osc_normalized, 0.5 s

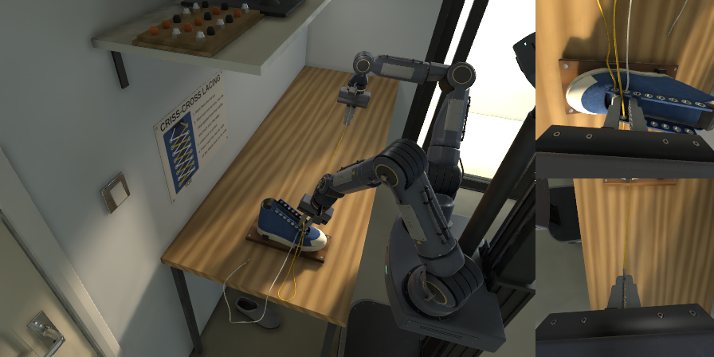R 396 -389 339, 8 14 -99, 100 -4 8, 2. L 473 -23 119, 36 -3 -93, 93 -7 36, 13. Base. Camera 363 818 1047, 21 -73 -65, -96 -28 0

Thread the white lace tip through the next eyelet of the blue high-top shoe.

[-0.169, -0.585, 0.440, -0.458, 0.005, -0.071, 0.95, 0.000, 0.000, 0.000, 0.000, 0.000, 0.000, 0.77, 0.000, 0.000, 0.000]
